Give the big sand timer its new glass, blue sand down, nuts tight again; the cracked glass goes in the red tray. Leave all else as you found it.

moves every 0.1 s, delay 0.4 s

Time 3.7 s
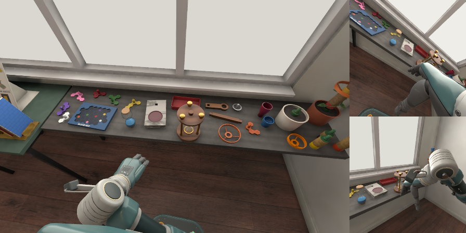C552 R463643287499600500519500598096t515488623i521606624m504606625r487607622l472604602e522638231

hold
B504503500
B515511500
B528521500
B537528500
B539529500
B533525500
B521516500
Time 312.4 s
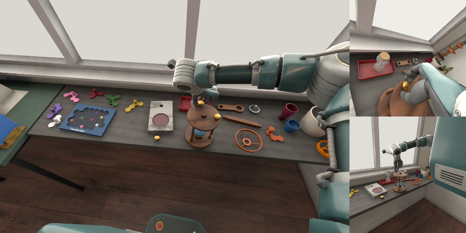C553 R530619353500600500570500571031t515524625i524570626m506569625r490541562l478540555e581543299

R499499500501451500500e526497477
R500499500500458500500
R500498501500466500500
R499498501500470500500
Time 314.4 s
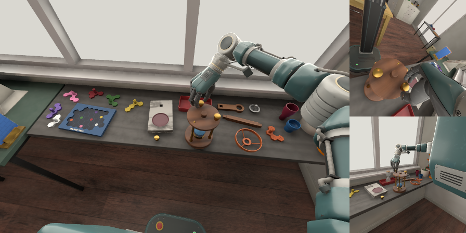C553 R529618353499600500428499430030t515524625i524569626m506569625r490540566l478539559e579559301

hold
hold
Rt500505500i500495500m500496500
R500500499501502500500t500506500i500494500m500495500
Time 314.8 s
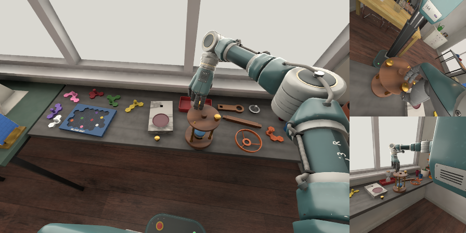C553 R529619352499600499461499408031t515524625i524569626m506569625r490540566l478539559e569559305

R500500500501507500500t500503500i500494500m500495500
R500499499500517500500t500500499i500494500m500495500
R499499499500527500500i500494500m500495500
R500500499500537501500i499499500m500495500
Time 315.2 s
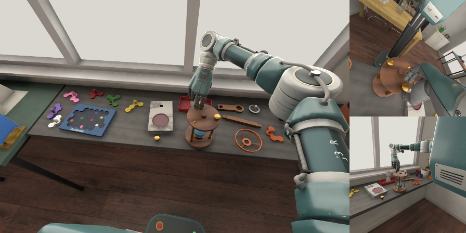C553 R530619353500600500460500408025t515526625i524566626m506566625r490540566l478539559e569559305

R500501500500544501500t501505500i499497499m500499499
R500501501500547501500t501509499i499495498m499497498r500500498l501500498
R500501501500548501500t501513497i499493497m499495497r500500497
R500501501500548501500t501511497m499493497r500500497l501500497
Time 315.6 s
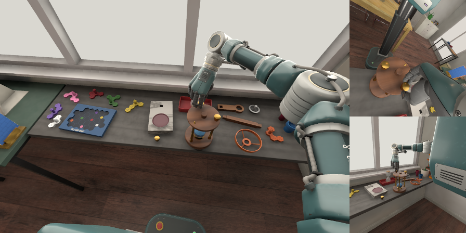C553 R530619353500600500429500429021t514526624i524561626m507562626r490540566l478539559e579560301

R500501501500548500500r500500497
R500501501500548500500t501509498i498492498r500500497l500500498
R501502501500548501500m500494498r500500497l500500498
R501502500501547500500r500500497l500500498
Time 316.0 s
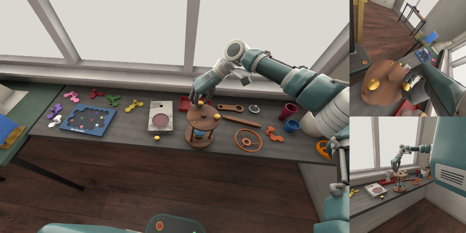C553 R529620353500600500400500493018t515529624i524562625m506563625r490540563l479539557e596562290

R502502500502544498500
R502503499502544498500t500509498r500501497l500501498
R501502499500549501500
R501502499499552502500
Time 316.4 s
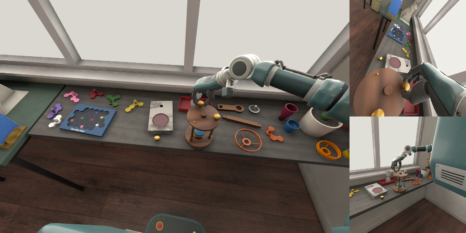C553 R529620353500600499420501559018t515529624i524562626m506563625r490540560l479540554e604555283

R501502499500551501500r499501499l500501498
R500503499500549499500
R500503499500548499500
R501502499499548499500r500501499
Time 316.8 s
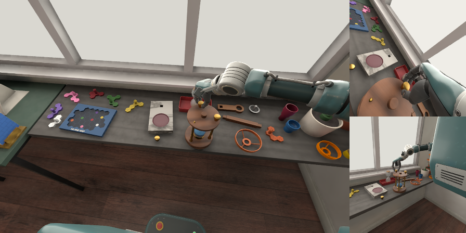C553 R529619353499600499477500597018t515529624i524562626m506563625r490541557l479541552e603553284

R500502498499548499500
R500502498499549499500
R500502498499548499500
R500502498499548499500
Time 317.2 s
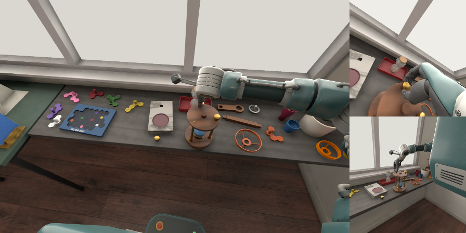C553 R529619354499600501539500592018t515529624i524561626m506563625r490542557l478541551e595556291

R499502497499548499500t500511497i499494498m500496499r500501500
R498502497499548499500
R498501497499546500500
R498500498499538500500
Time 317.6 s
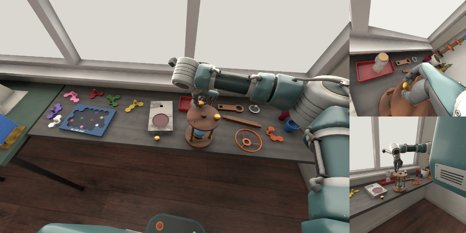C553 R530619354499600501594501535018t514528624i524561626m506562625r490542556l478541551e577563302

R498500498499527500500
R498501498499514500500
hold
hold
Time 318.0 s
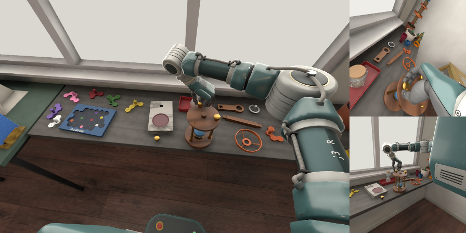C553 R530619354500600501596500471018t514529624i524561626m506563625r490543556l478541551e565558307

Rt501508498i499495498m500496498
R498500499500497500500t500503500i500498500m500499500
R498500499500495500500t500499500i500501500m500501500
R499500498500492499500t500499500i500501500m500501500
R499501499500482499500t500498500i500502500m500502500
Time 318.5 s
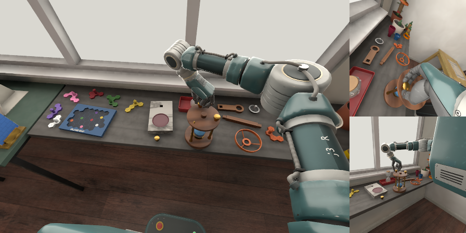C553 R530619354500600500591500459018t514529624i524561626m506563625r490543556l478541551e563556307

R499500499500471500500t500498500i500502500m500503500
R500499499500459500500t500496500i499506500m500505500r500499501l500499501e517473494
R500499499501450499500t500498500r500500503l501498503
R499499499501446499500t501499500r500499504l501498505e531478486
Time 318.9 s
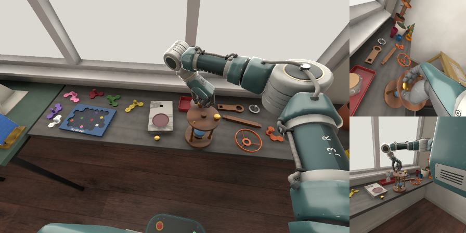C553 R530619354500600500595500468022t514527624i525563626m506564625r490543556l478541551e564555307

R499500499500445499500r500499503
R500499499500445499500r500497504e539489479
R500499499500445500500r500498504l500501503
R499499499501445500500l500500503e539493473
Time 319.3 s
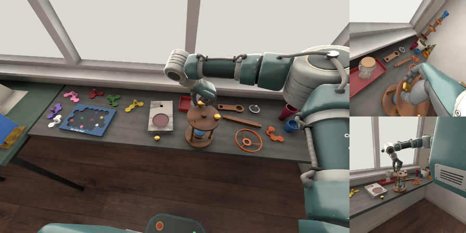C553 R530620354500600500594500533030t514524624i524569626m506569625r490542558l479540553e575545303

R499499499501446500500r500500502
R499498500501450500500r500500502l500500502
R499499500500454500500e522497480
R500499501500460500500
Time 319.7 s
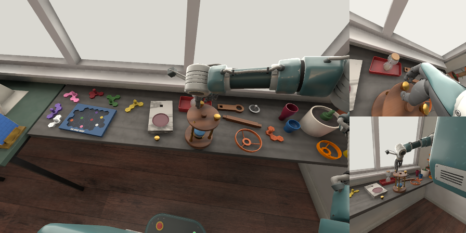C553 R530619353500600499539500592031t515524624i524569626m506570625r490540563l479540557e591541292

R499498502501467500500
R499499501501471500500
R500499500500472500500
R500499500500471500500e507524498
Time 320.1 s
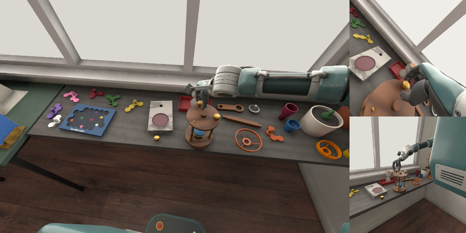C553 R529619353500600499467501594031t515524624i524569626m506570625r490540566l478539559e600539284

R499499500500469500500e506541501
R499500499500468500500e503546502
R498500498501464500500e494545507
R498500498501455499500e483540514
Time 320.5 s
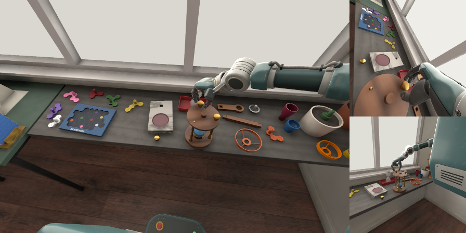C553 R530619353500600500433500574031t515524624i524569626m506570625r490540566l478539560e602540283

R498500498501448499500
R497500498500445499500
R497500499500448499500
R498499499501460500500e464496525
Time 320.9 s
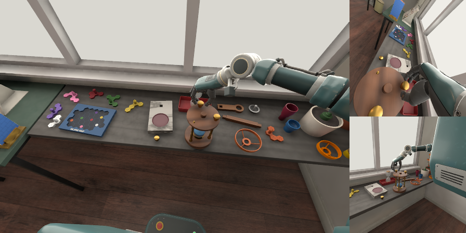C553 R529619353500600500403500526031t515524624i524569626m506570625r490540566l478540560e600561286

R499499498501474499500
R500498498501488499500
R500500499500497499500
hold
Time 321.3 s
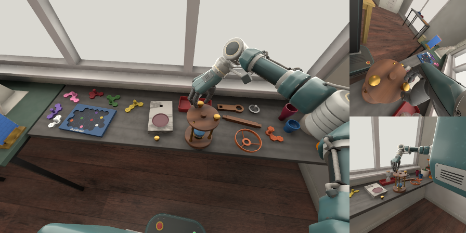C553 R529620353499600499412499452031t515524624i524569626m506570625r490540566l478540560e585565297

hold
Rt500504500i500494500m500496500
R499499499500502499500t500505500i500493500m500495500
R499499500500507499500t500505500i500493500m500495500
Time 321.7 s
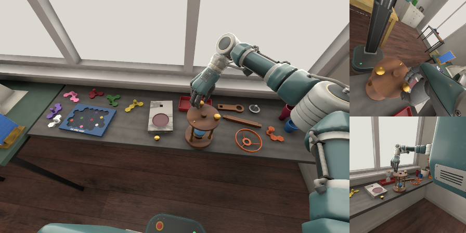C553 R530619353499600500421499438031t515524624i524569626m506570625r490540566l478540560e582564299

R499499500500516500500t500499500i500493500m500495500
R499499499500526501500i500498499m500495500
R500500499500537500500m500497500
R501501500500545500500t501506499i499495499m500498499
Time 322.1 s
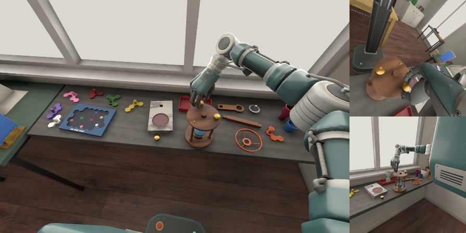C553 R530619353500600499420500440023t515527624i524564626m506566625r490540566l478540560e583564299

R501501501500547501500t501511498i499493499m500496498r500501498l501500498
R501501501500548501500t501513497i499491498m500494497r500500497
R501501501500548500500r500500497l501500497
R501501500500547500500m499493497r500500497
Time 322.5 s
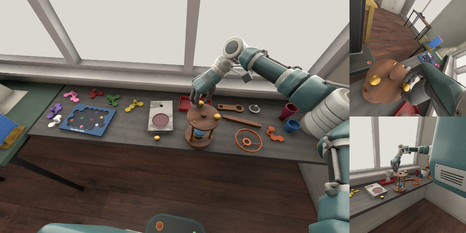C553 R530619353501600499402500481022t515526624i524562625m506563626r490540566l478540560e595565290

R501502500500547500500r500500497l500500498
R501502500500547500500i497492497r500500497l500500498
R501502499500548500500r500500497l500500498
R501503499500548499500
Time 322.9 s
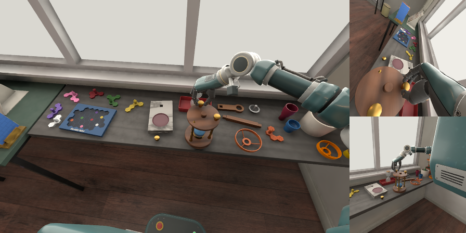C553 R529619353500600499413500550018t515529624i525561626m507564626r490540563l479540557e605561282

R501503499500548499500i498491497r500501498l500501498
R501502499500548499500
R501502499499548499500
R501503499499549499500t501510498m500494498r499501498l500501498
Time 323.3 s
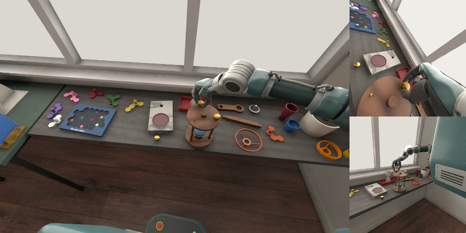C553 R529619353499600499466500594018t515530624i524561626m506564626r490540559l479540554e604559283

R501502498499549499500
R501502498499547499500
R500502497499541499500m500495498r500502499
R500502497499535499500
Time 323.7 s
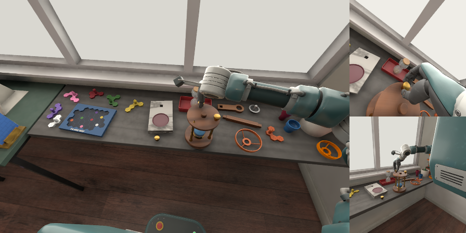C553 R529619354499600500535500594018t515529624i524561626m506563625r491541558l479541553e593563293

R500502497499530499500
R499502497498526499500
R499502497498521499500
R499502497499515499500
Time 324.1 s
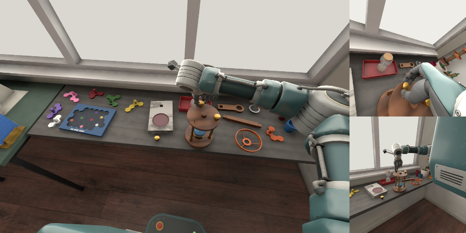C553 R530619354499600501581500559018t515529624i524561626m506563625r490542556l478542551e582566299

R499501497499508499500
hold
hold
R499502497500502500500
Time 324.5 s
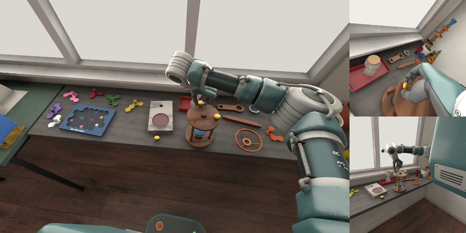C553 R530619354500600501598500521018t515529624i524560626m506563625r490543556l478542551e573566303

R499501497499509500500
R499501497499517500500
R498501497499521499500t499511497m500496499
R498501497499519499500
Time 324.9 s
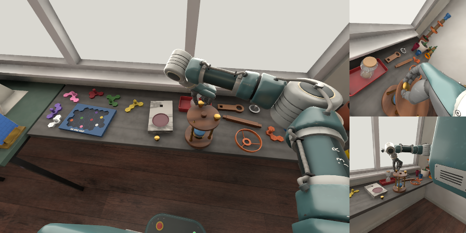C553 R530619354500600501599500516018t515529624i524560626m506563625r490543556l478542551e573565303

R498501497499511500500
hold
hold
R498501497499502500500
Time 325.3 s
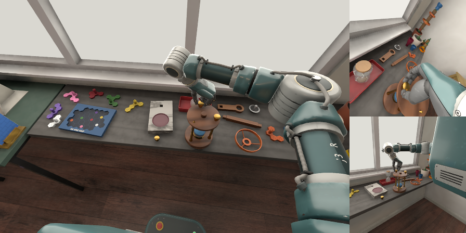C553 R530619354500600501600500491018t515529624i524561626m506563625r490543556l478542551e567559306

R498501497499508500500
R498501497499514500500
R498501497499517500500
R498501497499515500500
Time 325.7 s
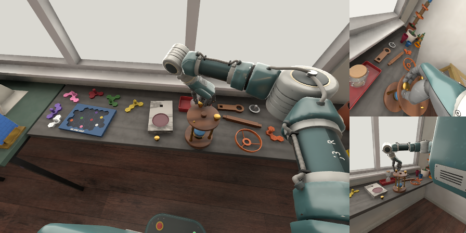C553 R530619354500600501599500485018t514529624i524560626m506563626r490543556l478542551e567559306

R498501497499509500500
hold
hold
R498501498499499500500t501508498i499494498m500497499e496492502
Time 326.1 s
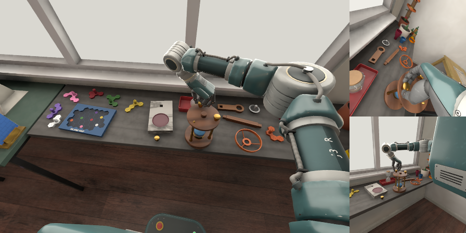C553 R530619354500600501594500465018t514529624i524560626m506563626r490543556l478542551e564557307

R498501498499498500500t500502500i500498500m500499500
R498501498500495499500t500499500i500501500m500501500
R498500498500492499500t500499500i500501500m500502500
R498500498500482500500t500498500i499502500m500502500e501478499
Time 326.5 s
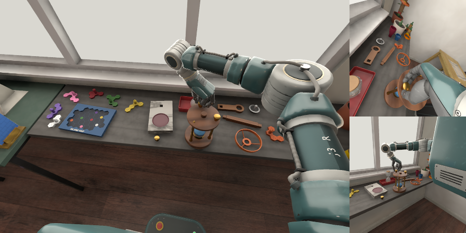C553 R530619354500600501592500460018t514529624i524560626m506563626r490543556l478542551e563555307

R498500498500471500500t500498500i499502500m500503500e505470497
R499499498500460499500t500496500i499506500m500505500r500499502l500499501
R499499498500451499500t500498500i500507499m500504500r500498504l500499503e525484490
R500499498500447499500i500505499r500497504
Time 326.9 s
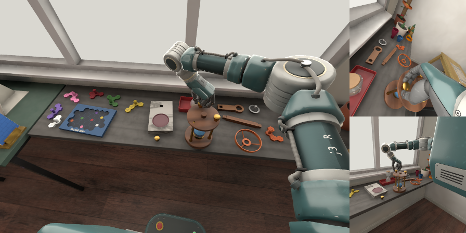C553 R530620354500600500595500469022t515527625i524563626m506565626r490543556l478542551e564550307

R500499498500449499500i500501500r500499505l501499505
R499499498500460500500
R498499498500472500500i500499500r500500503l500500503
R498499499501486500500m500499500r500500502l500500502
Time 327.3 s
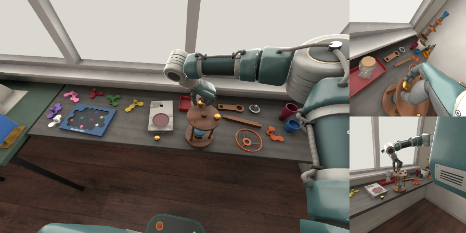C553 R530619353500600500594500533031t515524625i524569625m506570626r490541558l478541553e574541303

R499499499501496500500r500500502l500500502
Rr500500502
Rr500500502
R499500499500502500500t500503500i500497500m500496500l501499501
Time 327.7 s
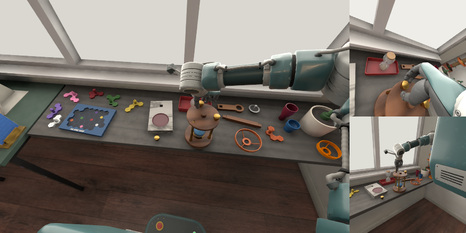C553 R529619353500600500564500577031t515524625i523569626m506570626r490540563l478540557e582539298

R499500500500508500500t500506500i500495500m500494500
R498500501500514500500i500495500m500494500
R498500501499518500500t500505500i500495500m500494500
R499500500499519500500t501501500i500499500m500498499
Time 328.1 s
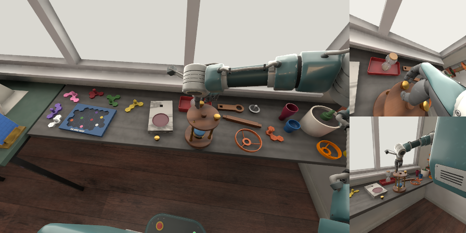C553 R530619353500600501563500577030t515524625i524569625m506569626r490540566l478540559e583540298

R499500500500518500500t502505498i500498499m500497498r500500499l500500499
R499501500500517500500t503510497i499497498m500495497r500500497l500500498
R499500500500511500500t503513497i499496499m500494498l501500497
Rt503512497r500500497
